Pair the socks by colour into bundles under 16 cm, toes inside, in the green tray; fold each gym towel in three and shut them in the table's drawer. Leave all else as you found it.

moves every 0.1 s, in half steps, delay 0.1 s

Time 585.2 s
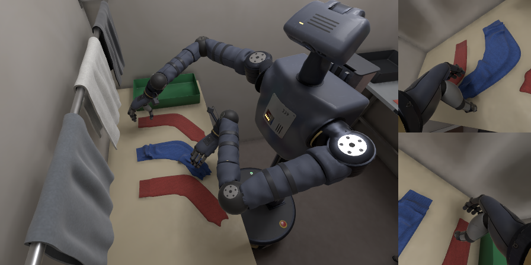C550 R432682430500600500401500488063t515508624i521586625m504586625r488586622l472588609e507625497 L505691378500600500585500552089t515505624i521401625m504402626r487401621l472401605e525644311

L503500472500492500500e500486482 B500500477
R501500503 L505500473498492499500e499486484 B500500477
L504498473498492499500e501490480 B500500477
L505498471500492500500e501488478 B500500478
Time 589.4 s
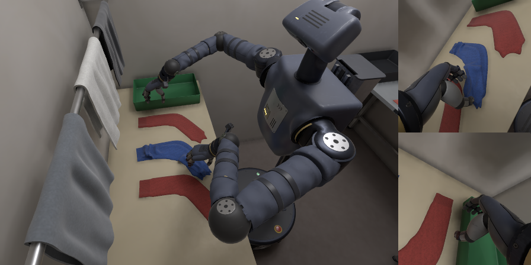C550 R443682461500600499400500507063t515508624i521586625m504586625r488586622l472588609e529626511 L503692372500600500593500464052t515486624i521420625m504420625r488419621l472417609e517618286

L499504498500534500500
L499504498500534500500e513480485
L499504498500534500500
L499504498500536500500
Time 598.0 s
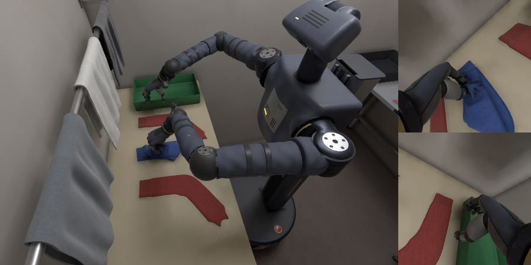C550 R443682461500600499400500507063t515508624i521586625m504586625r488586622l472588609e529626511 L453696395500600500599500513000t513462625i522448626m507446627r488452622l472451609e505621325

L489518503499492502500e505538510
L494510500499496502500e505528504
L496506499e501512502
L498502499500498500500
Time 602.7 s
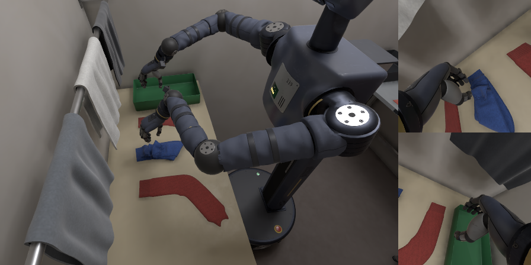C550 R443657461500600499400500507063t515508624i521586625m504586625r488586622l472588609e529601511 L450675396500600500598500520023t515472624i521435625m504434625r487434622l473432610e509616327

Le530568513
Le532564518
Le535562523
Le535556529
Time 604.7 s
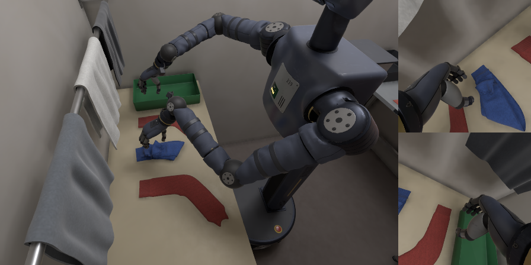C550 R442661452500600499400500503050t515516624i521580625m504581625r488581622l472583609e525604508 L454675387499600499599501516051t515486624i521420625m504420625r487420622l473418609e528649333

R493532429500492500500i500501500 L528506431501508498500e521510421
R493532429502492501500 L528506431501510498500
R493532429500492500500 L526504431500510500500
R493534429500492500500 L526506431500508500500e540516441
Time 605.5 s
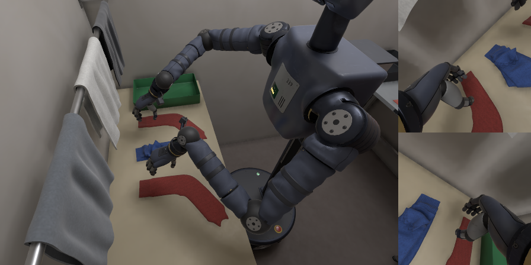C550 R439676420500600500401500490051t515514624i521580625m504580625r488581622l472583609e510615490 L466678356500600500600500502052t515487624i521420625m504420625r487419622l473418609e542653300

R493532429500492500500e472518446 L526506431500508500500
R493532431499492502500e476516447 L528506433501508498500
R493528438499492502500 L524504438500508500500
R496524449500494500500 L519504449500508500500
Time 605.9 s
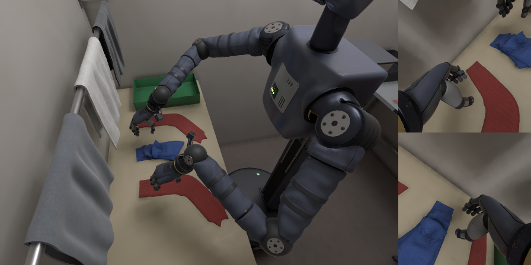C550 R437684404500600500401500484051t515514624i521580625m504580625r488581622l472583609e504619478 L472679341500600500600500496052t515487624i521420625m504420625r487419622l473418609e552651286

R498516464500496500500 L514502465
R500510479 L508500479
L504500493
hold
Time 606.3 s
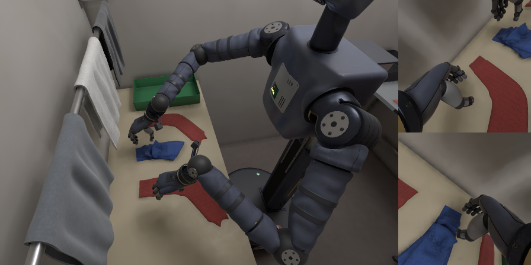C550 R437687397500600500402500481051t515514624i521580625m504580625r488581622l472583609e501622471 L474679334500600500600500493052t515487624i521420625m504420625r487419622l473418609e558649279

L500500500
R500500500
R499500498t500505500i500495500m500495500r500495500l500495500
R497502495
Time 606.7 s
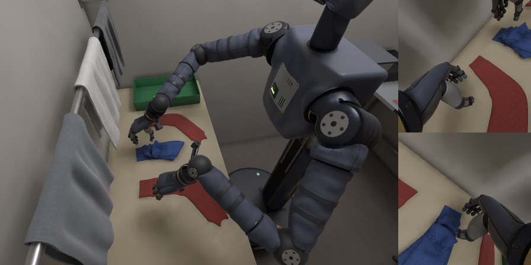C550 R437687398500600500402500481051t515514624i521580625m504580625r488581622l472583609e501622471 L475679334500600500600500493052t515487624i521420625m504420625r487419622l473418609e558649279

R492504491t500505500i500495500m500495500r500495500l500495500
R486510483t500501500i500499500m500499500r500496500l501497500
R480518475t501510498i500495499m500497499 L500500500500502500500
R480530475t500502500i500498500m500499500l500499500
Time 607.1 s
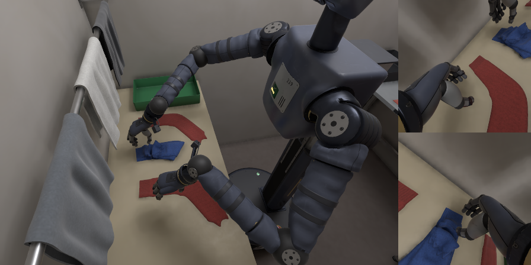C550 R435689395500600500402500481041t515519624i521575625m504574625r488574622l472577609e501623468 L475679334500600500600500493052t515487624i521420625m504420625r487419622l473418609e558649279

R485540479t500509499i500495500m500497500
R493542490t499497501i500501501m500500501
R499538498
R499526502i500502500m500501500e502506494
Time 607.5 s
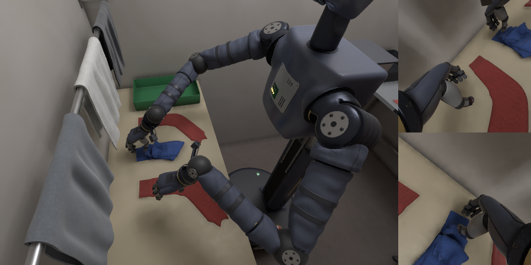C550 R432697391501600500402501481033t515524624i521572626m504572625r488573622l472576609e500627461 L474679333500600500600500492052t515487624i521420625m504420625r487419622l473418609e558649279

R502516501
R501510498
R500512500
R499510502
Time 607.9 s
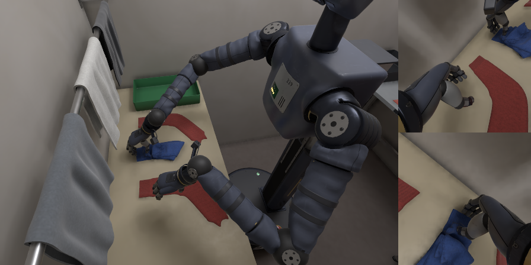C550 R432701391500600500402500481037t515521624i521573625m504573625r488573622l472576609e500628459 L475679333500600500600500492052t515487624i521420625m504420625r487419622l473418609e558649279

R502510501
R502510501
R500508500
R500504500
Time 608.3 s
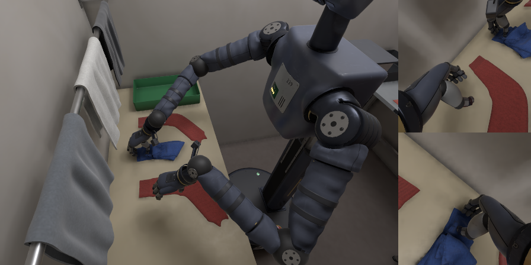C550 R432703391500600500402500481037t515521624i521573625m504573625r488573622l472576609e501629459 L475679334500600500600500492052t515487624i521420625m504420625r487419622l473418609e558649279

R500502500
hold
Rt501499500
Rt500505500i500495500m500495500r500495500l500495500
R502502501
R504502501t500505500i500495500m500495500r500495500l500495500
R504502501t500505500i500495500m500495500r500495500l500495500
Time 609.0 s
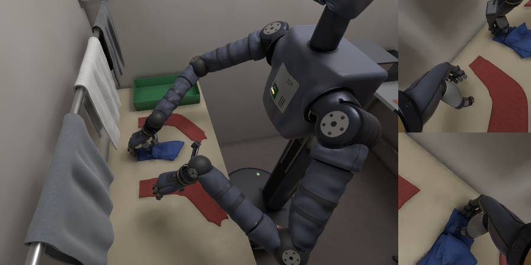C550 R432703391500600500402500481030t515524625i521569625m504569625r488569622l472572609e501630458 L475679334500600500600500492052t515487624i521420625m504420625r487419622l473418609e558649279

R504502501t500505500i500495500m500495500r500495500l500495500
R506502502t500505500i500495500m500495500r500495500l500495500
Rt501505500i500495500m500495500r500495500l501494500
R503504503t501505500i500495500m500495500r500495500l501494500
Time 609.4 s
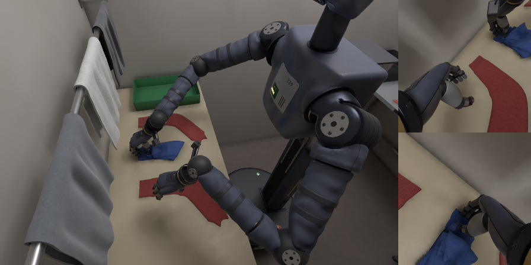C550 R433703391500600500402500481020t514529625i521563625m504563625r488563622l472566609e501630459 L475679334500600500600500492052t515487624i521420625m504420625r487419622l473418609e558649279

R506504502t500505500i500494500m500495500r500495500l500494500
R506504502t500506500i500494500m500495500r500495500l500495500
R506504502t500506500i500494500m500495500r500495500l500495500
R506504502t500507500i500493500m500494500r500495500l500494500
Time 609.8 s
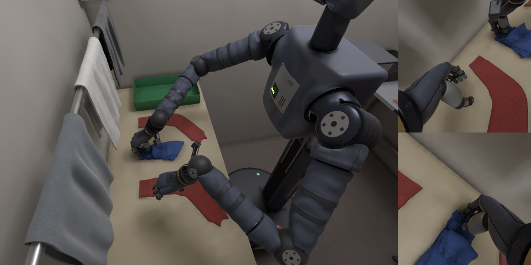C550 R434703392500600500402500481008t515534625i521557626m504557626r488557622l472558609e501630460 L475679334500600500600500492052t515487624i521420625m504420625r487419622l473418609e558649279

Rt500507499i500493499m500494499r500495500l500494500
R505506504t500509499i500492498m500494499r500495500l500494500
R505506504t500505499m500493499r500495500
R506506502t501513496i499492497m500496498
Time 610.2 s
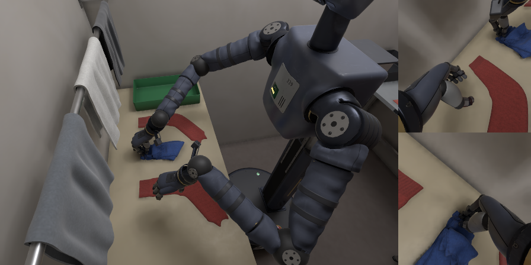C550 R435703392500600500402500481001t515536626i521553626m504553626r488551622l472551610e502630461 L475679333500600500600500492052t515487624i521420625m504420625r487419622l473418609e558649279

R504506501t503528489i498485494m501492496
Rt505540481i497478490m501489494
Rt505542478i497476488m501488493
hold
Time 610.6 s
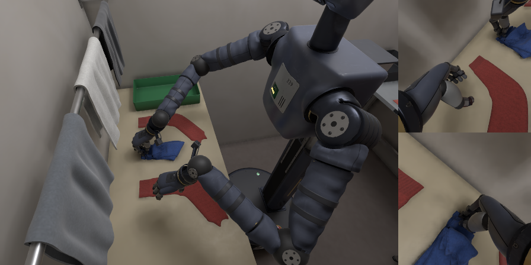C550 R435703392500600500402500481000t515538626i522552626m503552627r488547622l472549609e502630461 L475679334500600500600500492052t515487624i521420625m504420625r487419622l473418609e558649279

hold
hold
R501500502t505538479
R501494502
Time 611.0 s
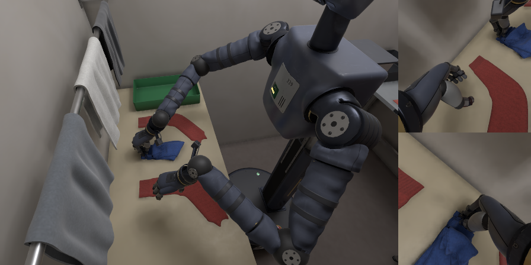C550 R436703392500600500402500481000t515541625i522553627m502550625r488547622l472549609e502630461 L475679334500600500600500492052t515487624i521420625m504420625r487419622l473418609e558649279

R504484501
R506472502m503490495
R510464503
R514462502
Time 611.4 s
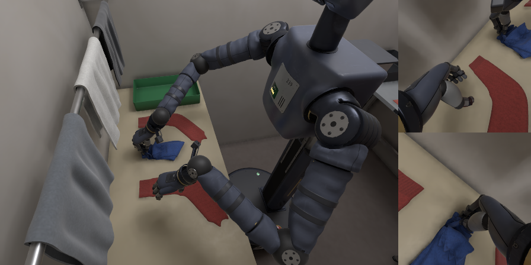C550 R437699392500600500402500481000t515541625i522554627m502550625r488547622l472549609e502629463 L475679334500600500600500492052t515487624i521420625m504420625r487419622l473418609e558649279

R518462503e496480520
R522464504e498480522
R528470504e502486523
R532474505
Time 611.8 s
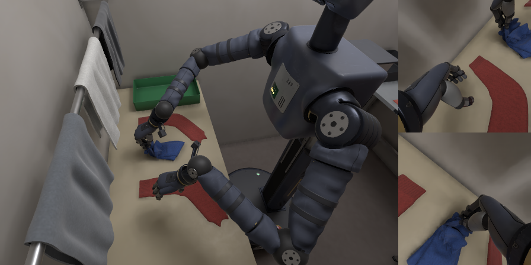C550 R441691393500600500402500481000t515541625i522553627m503550626r488547622l472549609e501625468 L475679333500600500600500492052t515487624i521420625m504420625r487419622l473418609e558649279

R534478506
R536480506
R533486508
R530490504
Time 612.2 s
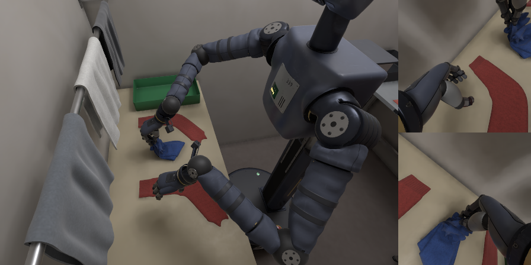C550 R449686394500600500402500481000t515541625i522554627m503550626r488547622l472549609e503624473 L475679334500600500600500492052t515487624i521420625m504420625r487419622l473418609e558649279

R520494502
R512496501
R506498502
hold
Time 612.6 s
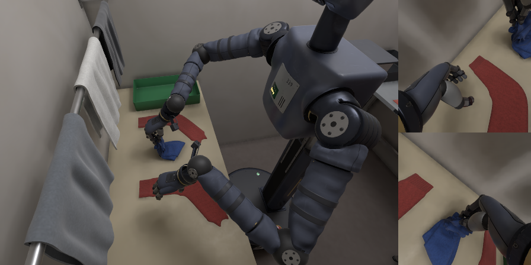C550 R453685395500600500402500481000t515541625i522554627m503550626r488547622l472549609e504624475 L475679333500600500600500492052t515487624i521420625m504420625r487419622l473418609e558649279

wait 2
R504500499
R510500501
R522500504
R529502506
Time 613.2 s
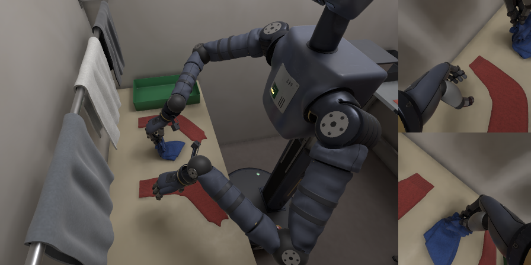C550 R454685395500600500402500481000t515541625i522554627m503550626r488547622l472549609e504624476 L475679333500600500600500492052t515487624i521420625m504420625r487419622l473418609e558649279

R536506506
R540508505e510502515
R541510508e510502515
R540512507e513508514
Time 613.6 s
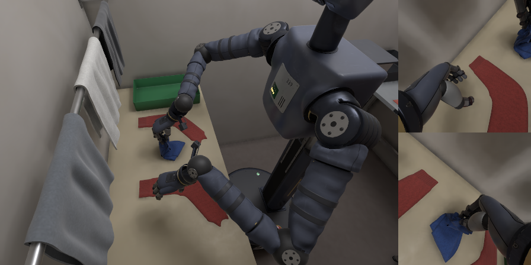C550 R461686396500600500402500481000t515541625i522554627m503550626r488547622l472549609e506625479 L475679334500600500600500492052t515487624i521420625m504420625r487419622l473418609e558649279

R538518507e513512512
R536522506e512512510
R531528507
R529532506
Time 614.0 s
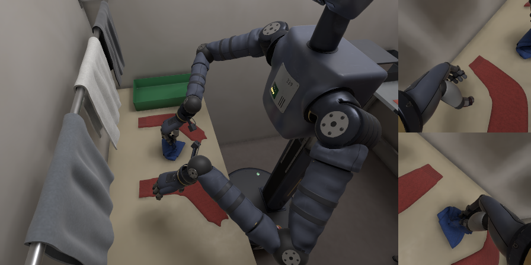C550 R470690398500600500402500481000t515541625i522554627m503550626r488547622l472549609e509627481 L475679334500600500600500492052t515487624i521420625m504420625r487419622l473418609e558649279

R524530503
R518526503
R512520501
R508514502
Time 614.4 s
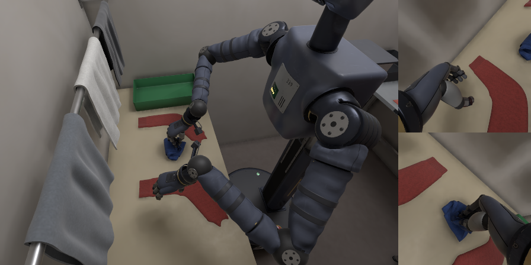C550 R475696399500600500402500481000t515541625i522554627m503550626r488547622l472549609e512631482 L475679334500600500600500492052t515487624i521420625m504420625r487419622l473418609e558649279

hold
hold
hold
Rt504534482i497478490m502492495r499501500l500501500
Rt502517492i498491496m501500498r499508500l498507501
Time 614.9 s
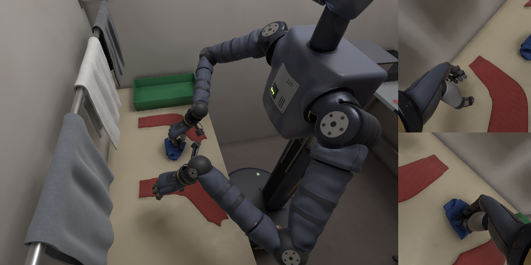C550 R476698399500600500402500481000t515541625i522554627m503551626r488547622l472549609e513632483 L475679334500600500600500492052t515487624i521420625m504420625r487419622l473418609e558649279

Rt501497498i499506499m501510499r500512500l500514500
Rt500489500i500510500m500512500r500514500l501515500
Rt500487500i500511499m500511500r501508500
Rt500490501i500508499m500506501r500505500
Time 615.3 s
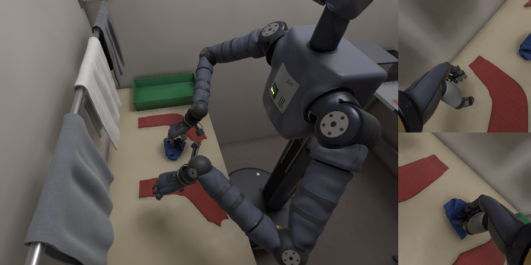C550 R476698399500600500402500481011t515535624i521561626m504561625r487561622l472564610e513632483 L475679334500600500600500492052t515487624i521420625m504420625r487419622l473418609e558649279

Rt500497500i499504498m500501500l500501499
hold
Rr500501500
Rt501506499m500499500r500498500l500498500
Rt501515496i500495500m500497499
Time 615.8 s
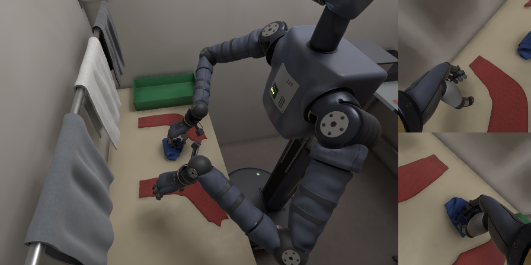C550 R476698399500600500402500481021t515529624i520566624m504564625r487564622l472566609e513632483 L475679334500600500600500492052t515487624i521420625m504420625r487419622l473418609e558649279

Rt502523492i500490498m500495498
Rt502520492i500490498m500495498r500499500l500499500
Rt501508497i500495499r500498500l500498500
Rt500500501i500498500m500498500l500498500
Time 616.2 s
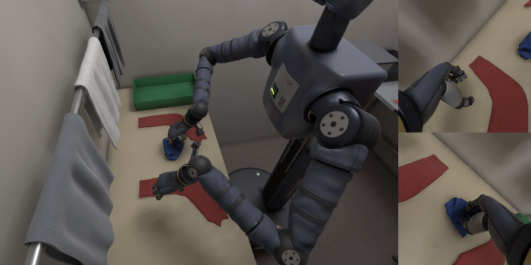C550 R476698399500600500402500481000t516546619i520561624m504560624r487562622l472564609e513632483 L475679334500600500600500492052t515487624i521420625m504420625r487419622l473418609e558649279

Rt500497502i500499500r500498500l500498500
Rt499496502r500498500l500498500
R502498501t499494502i500502501m500501501r500499500l500500501
R500496500t499486503i500508502m500509502r500508501l499508501
R500488500t499477502i500515501m500518501r500516500l498517501
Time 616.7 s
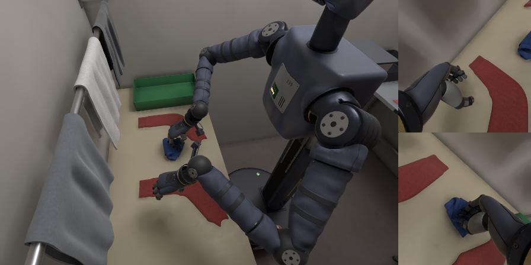C550 R476698399500600500402500481004t516541622i521562624m504559624r487559622l472561609e513632483 L475679334500600500600500492052t515487624i521420625m504420625r487419622l473418609e558649279

R500480500t500476501i500516500m500517500r500519500l500516500
R500474500m500512500l501512499
R500468500t500492500r500507500l502507499
R496466501e491480504
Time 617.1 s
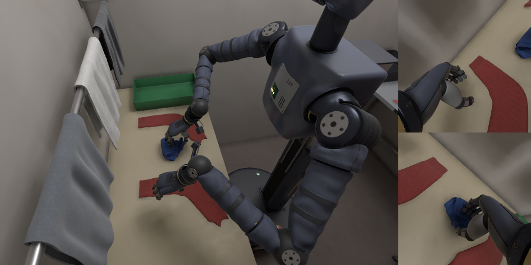C550 R476694399500600500402500481047t515516624i521579625m504578625r487578622l472579610e512630483 L475679334500600500600500492052t515487624i521420625m504420625r487419622l473418609e558649279

R490468499
R484472499
R480478498
R482484499
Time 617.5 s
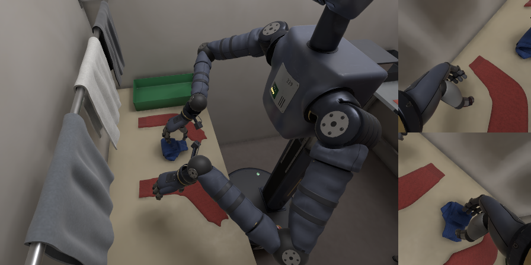C550 R474687399500600500402500481052t515513624i521580625m504580625r487581622l473583609e510627484 L475679334500600500600500492052t515487624i521420625m504420625r487419622l473418609e558649279

R488490499
R494496500
R498498501
hold
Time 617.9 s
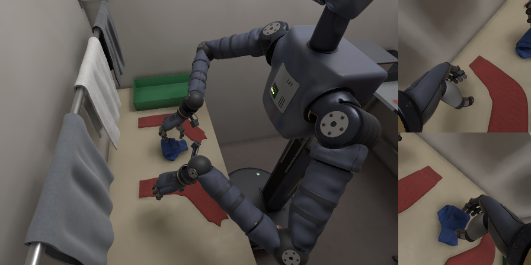C550 R471684399500600500402500481052t515513624i521580625m504580625r487581622l473583609e509625483 L475679334500600500600500492052t515487624i521420625m504420625r487419622l473418609e558649279

hold
hold
R498502499t500493500i500507500m500507500r500507500l500507500
R496504499t500485500i500516500m500516500r500516500l500511498
R495506496t501481500i500519501m500522500r500519499l500514495
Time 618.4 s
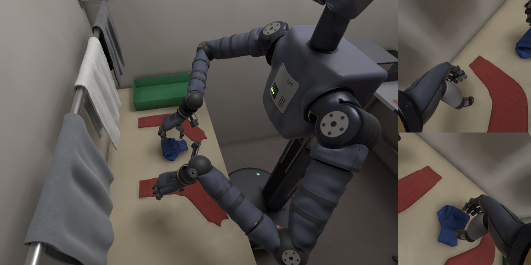C550 R471685399500600500402500481060t515509624i521585625m504584626r487585622l472589609e509625483 L475679334500600500600500492052t515487624i521420625m504420625r487419622l473418609e558649279

R491508495t500482499i500514500m500519500r500518499l500513494
R489510495i500507499
R487512494t500495499i500505499l499507496
R491516495
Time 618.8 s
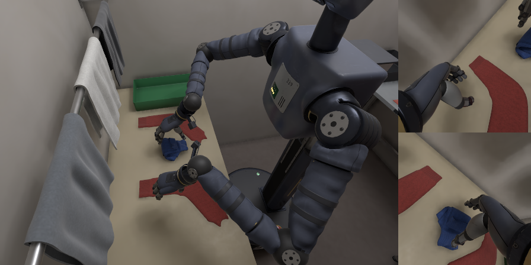C550 R469687398500600500402500481096t515489623i521602626m504606626r487606621l472603603e509626482 L475679334500600500600500492052t515487624i521420625m504420625r487419622l473418609e558649279

R497518497
R498520499
R500520500
R502520501
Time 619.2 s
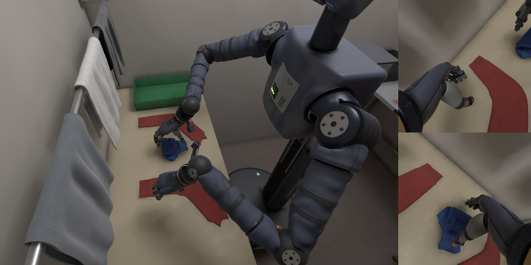C550 R467691398500600500402500481096t515488623i521606624m504607626r487606621l472602603e509628481 L475679334500600500600500492052t515487624i521420625m504420625r487419622l473418609e558649279

R500520500e501502498
R500520500
R500520500
R500518500
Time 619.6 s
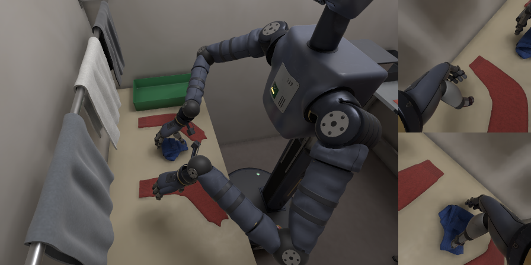C550 R467695398500600500402500481096t515488623i521606624m504607626r487606621l472602603e509629480 L475679333500600500600500492052t515487624i521420625m504420625r487419622l473418609e558649279

R500514500
R500510500
R500508500
R500508500
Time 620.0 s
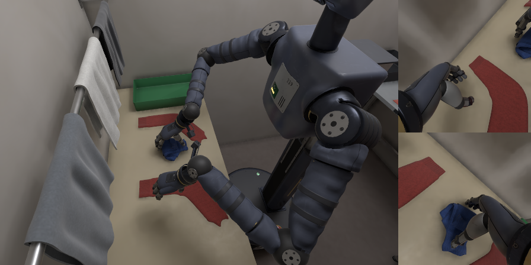C550 R467698397500600500402500481096t515488623i521606624m504607626r487606621l472602603e510631479 L475679334500600500600500492052t515487624i521420625m504420625r487419622l473418609e558649279

R502510501
R502510501
R500510500
R500510500
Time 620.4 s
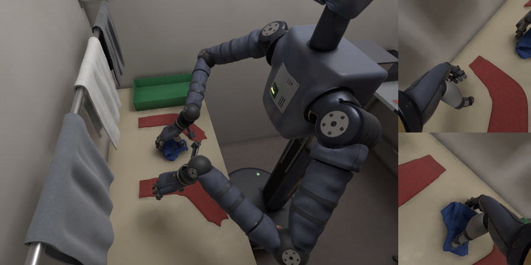C550 R468700398500600500402500481096t515488623i521606624m504607626r487606621l472602603e510632479 L475679334500600500600500492052t515487624i521420625m504420625r487419622l473418609e558649279

R500510500
R500512500
R500510500
R500506500
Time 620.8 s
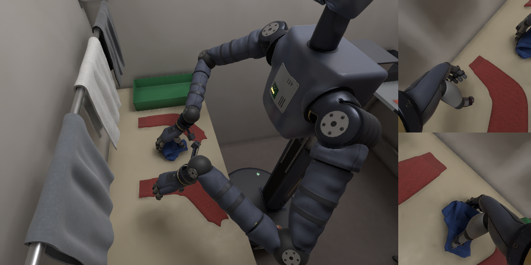C550 R468703398500600500402500481096t515488623i521606624m504607626r487606621l472602603e511633478 L475679334500600500600500492052t515487624i521420625m504420625r487419622l473418609e558649279

hold
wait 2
Rt500506501i500491501m500495499r500495500l500495503
hold
Rt500507501i500493501m500496500r500495500l500495502
